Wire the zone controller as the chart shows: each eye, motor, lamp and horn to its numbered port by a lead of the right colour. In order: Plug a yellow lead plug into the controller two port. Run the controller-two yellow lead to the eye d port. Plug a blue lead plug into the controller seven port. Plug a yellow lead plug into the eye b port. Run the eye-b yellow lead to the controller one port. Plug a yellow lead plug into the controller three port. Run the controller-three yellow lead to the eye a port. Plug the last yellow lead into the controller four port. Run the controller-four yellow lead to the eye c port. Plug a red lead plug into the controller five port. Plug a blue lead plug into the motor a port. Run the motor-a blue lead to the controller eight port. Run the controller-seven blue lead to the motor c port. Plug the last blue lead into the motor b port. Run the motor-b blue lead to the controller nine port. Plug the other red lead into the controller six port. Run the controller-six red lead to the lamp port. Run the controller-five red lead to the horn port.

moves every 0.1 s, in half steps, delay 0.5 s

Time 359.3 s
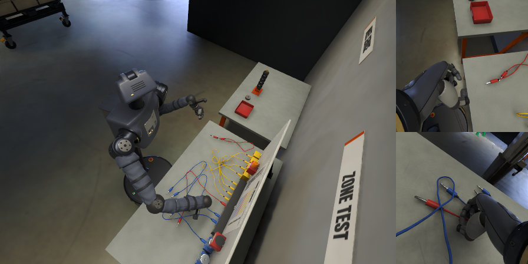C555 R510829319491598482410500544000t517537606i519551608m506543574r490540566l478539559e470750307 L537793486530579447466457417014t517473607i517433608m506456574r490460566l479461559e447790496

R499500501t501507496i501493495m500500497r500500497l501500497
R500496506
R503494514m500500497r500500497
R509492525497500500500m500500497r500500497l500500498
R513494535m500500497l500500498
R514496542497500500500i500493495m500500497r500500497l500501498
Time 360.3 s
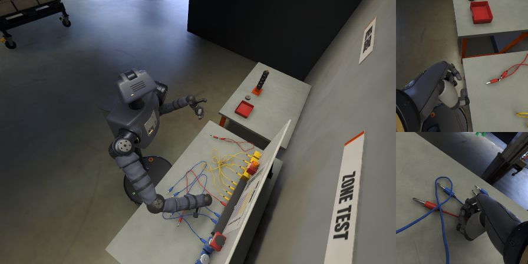C555 R511827322491598481410500544000t518537607i521550609m506543570r490540562l479539556e470750307 L537793486530579447466457417014t517473607i517433608m506456574r490460566l479461559e447790496

R516496541497500500500m500501498r499501499e524498524
R516498541499500501500t501509495r499501499
R513498535499500501500i502491494m500501499
R509498528r500501499
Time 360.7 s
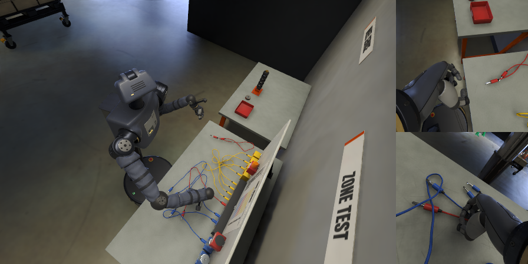C555 R514827330490597480410500544000t517537607i519551608m507543566r491540558l479540553e474751312 L537793486530579447466457417014t517473607i517433608m506456574r490460566l479461559e447790496

R506498517r500501499
R503498508t501510495
hold
Rt501510494i502490493
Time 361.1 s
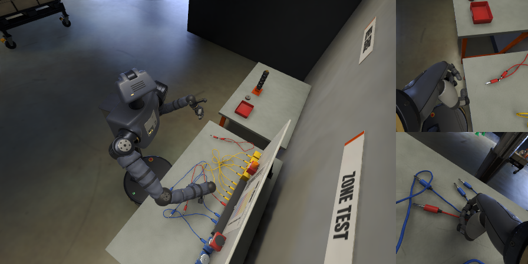C555 R517826339490597478410500544000t517537607i519550608m507544563r490541557l478541551e479752317 L537793486530579447466457417014t517473607i517433608m506456574r490460566l479461559e447790496

hold
R500496500499502501500t501511494
R500486503496504501500
R501472510494508503500t502511493i502489492
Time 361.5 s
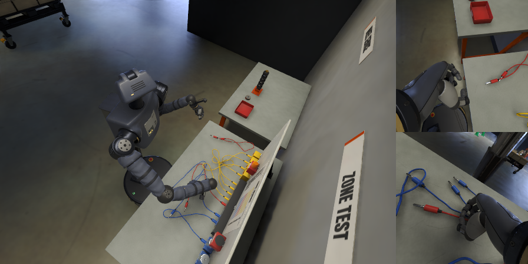C555 R518826343489597478410500544000t517537607i519550608m507545563r490542556l478542551e481752320 L537793486530579447466457417014t517473607i517433608m506456574r490460566l479461559e447790496

R499456516492514506500e514474494
R499440521487518507500t501512493e520458492
R499428524486522508500t502513493e520456492
R499422527486526511500t502513492i503488491e514468497
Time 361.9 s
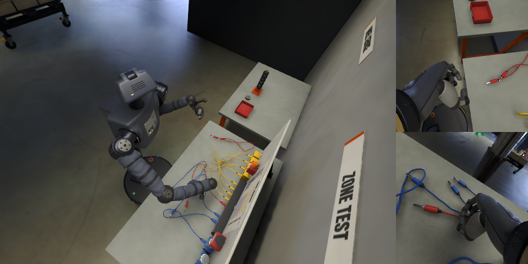C555 R518825343489597477410500544000t517537607i520550608m507545563r490543556l478542551e481752320 L537793486530579447466457417014t517473607i517433608m506456574r490460566l479461559e447790496

R500420528486526511500
R500426531489528511500
R503438537490534510500
R507452544492542508500
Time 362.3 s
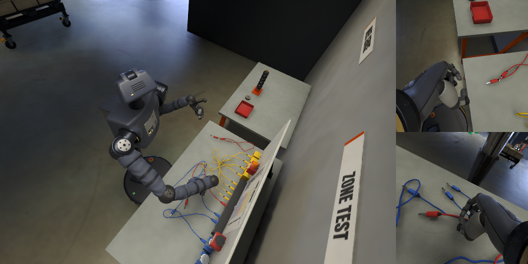C555 R518817346484595472415501552000t517537607i519550608m507545563r490543556l478542551e483747319 L537793486530579447466457417014t517473607i517433608m506456574r490460566l479461559e447790496

R507468552496550507500
R509480559499556504500
R510488564500560500500e487506484
R511490565501560499500
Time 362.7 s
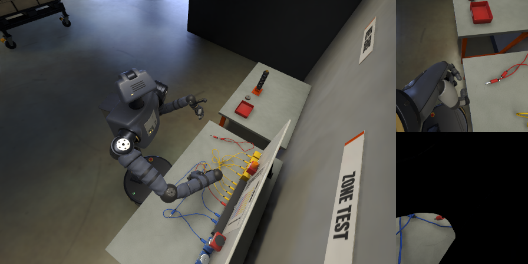C555 R518800352471590468426500567000t517537607i519550608m507545563r490543556l478542551e486741318 L537793486530579447466457417014t517473607i517433608m506456574r490460566l479461559e446790496

R511492565500562500500
R511492565500564500500
R510492566501562499500
R509494565501562499500
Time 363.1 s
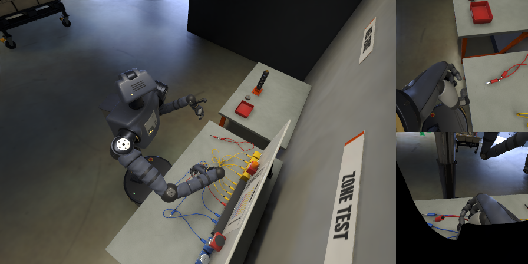C555 R519792363457587477454500589000t517538607i519550608m507545563r490543556l478542551e486741318 L537793486530579447466457417014t517473607i517433608m506456574r490460566l479461559e446790496

R510496564501562499500e472506475
R510498561500564497500
R510502558500564497500
R509508557499562499500
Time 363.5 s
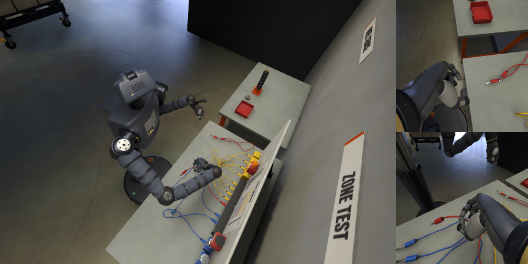C555 R521790378451587498497501600000t517538607i519550608m507545563r490543556l478542551e482743315 L537793486530579447466457417014t517473607i517433608m506456574r490460566l479461559e447790496

R509510554500562500500
R507510555501562499500
R507510555500562497500
R509508557500562497500
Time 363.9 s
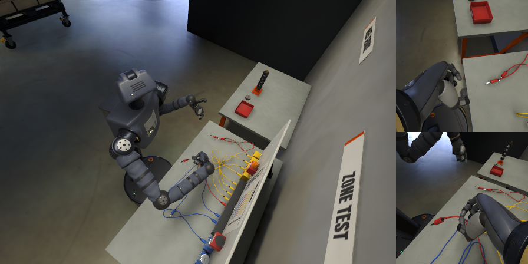C555 R524789393455587520542501591000t517538607i519550608m507545563r490543556l478542551e477745310 L537793486530579447466457417014t517473607i517433608m506456574r490460566l479461559e447790496

R507508558501562499500
R509508557501562499500
R509510554499562499500
R509514545499556499500
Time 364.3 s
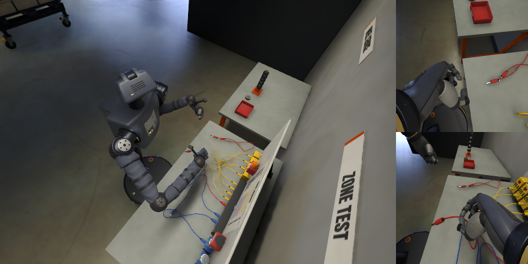C555 R526790405468587537578501563000t517538607i519550608m507545563r490543556l478542551e474746308 L537793486530579447466457417014t517473607i517433608m506456574r490460566l479461559e447790496

R506524531496546499500
R501536513494532500500
R497548497494518500500
R496556484492508500500e483516503
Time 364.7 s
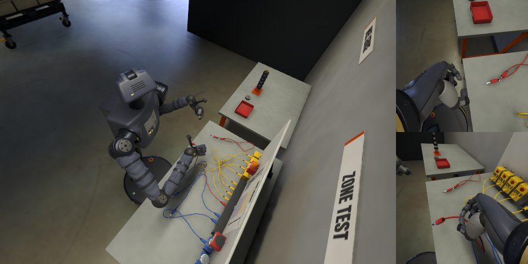C555 R529792417488587547597501523000t517538607i519550608m507545563r490543556l478542551e474757316 L537793486530579447466457417014t517473607i517433608m506456574r490460566l479461559e447790496

R494560477492502500500e483510492
R494558477492500500500e483510489
R494556477493500501500e483510492
R494552480493500501500e484508496
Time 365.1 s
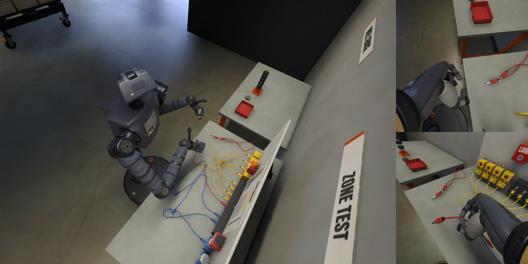C555 R531797424504588547600500490000t517538607i519550608m507545563r490543556l478542551e473768330 L537793486530579447466457417014t517473607i517433608m506456574r490460566l479461559e447790496

R497546483492500500500e489506500
R497540486490500501500
R499536490490500501500
R499530493492500500500
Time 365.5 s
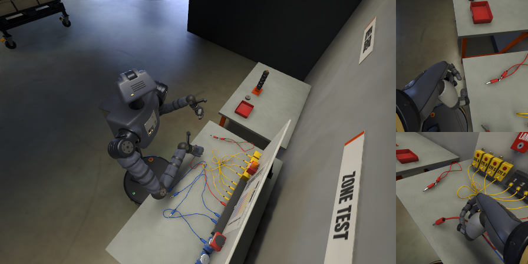C555 R530809420506591541599500487000t517538607i519550608m507545563r490543556l478542551e469771329 L537793486530579447466457417014t517473607i517433608m506456574r490460566l479461559e447790496

R499528493493500501500
R499520493494500500500
R499514496496500501500
R500508497
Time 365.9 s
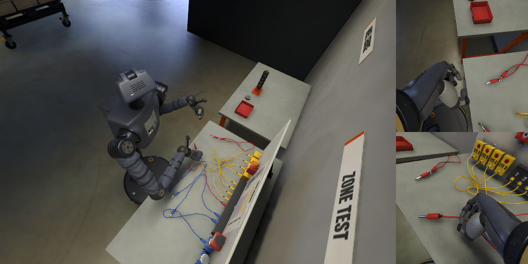C555 R529819416505593536599500487000t517538607i519550608m507545563r490543556l478542551e467773329 L537793486530579447466457417014t517473607i517433608m506456574r490460566l479461559e447790496

hold
R500500500
hold
hold
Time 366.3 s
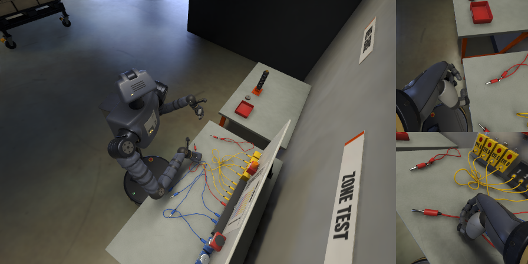C555 R529825415504595531599500487000t517538607i519550608m507545563r490543556l478542551e466774330 L537793486530579447466457417014t517473607i517433608m506456574r490460566l479461559e447790496

Rt502511493i502490492m500500501r500500501
Rt501502497i500501497m500499505r500499502l500499501
Rt500491499i498514499m500499510r500498505l501498506
Rt500489501i497517500m500500508r500498508l500498505
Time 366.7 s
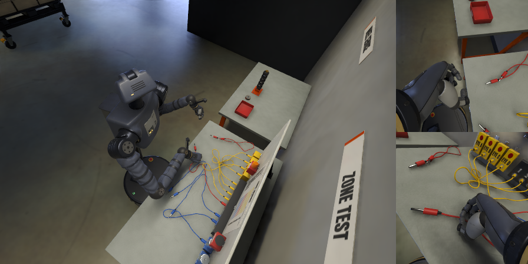C555 R529826414504595530599500487000t517538607i519550608m507545563r490543556l478542551e466774330 L537793486530579447466457417014t517473607i517433608m506456574r490460566l479461559e447790496

Rt500487502i498516501m500500505r500499507
Rt500493501i499507500m500500502l500500502
Rt500498500i500502500m500500502r500500502
Rl501500502
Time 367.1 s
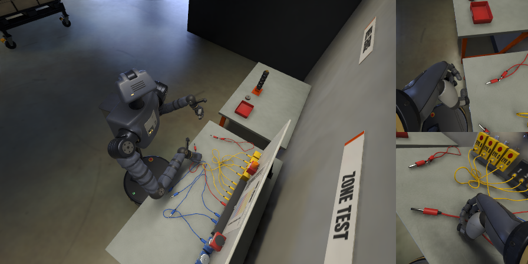C555 R529826414504595530599500487000t517538606i519551608m507544564r490542557l478541551e466774330 L537793486530579447466457417014t517473607i517433608m506456574r490460566l479461559e447790496

hold
R500498500l500500502
R500492500
R500484500l500500501
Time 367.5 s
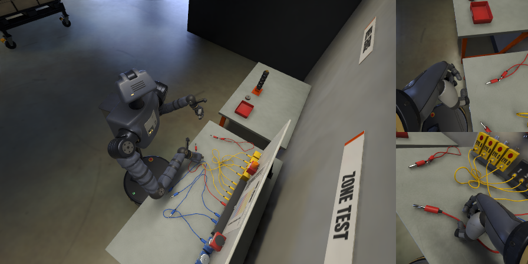C555 R529826414504595530599500487016t517525607i517569608m507544573r490540565l478539557e466774330 L537793486530579447466457417014t517473607i517433608m506456574r490460566l479461559e447790496

R500476500
R501466499e513488493
R499460493499496499500e514480483
R496456484499486499500
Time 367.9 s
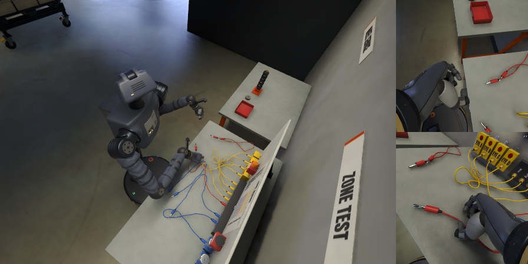C555 R529826414504595530599500487016t517525607i517569608m507544574r490540566l479539559e466774330 L537793486530579447466457417014t517473607i517433608m506456574r490460566l479461559e447790496

R494452472499474501500
R491450455499462501500
R487448442499450501500
R484446434497442500500
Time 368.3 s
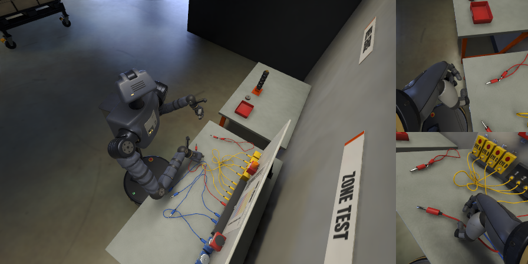C555 R529821414504595530599500487016t517526607i517569608m507544574r490540566l478539560e467773329 L537793486530579447466457417014t517473607i517433608m506456574r490460566l479461559e447790496

R483448429497438500500e494394412
R484454428499436501500
R486462429500438500500
R486474432500440500500 L500500500
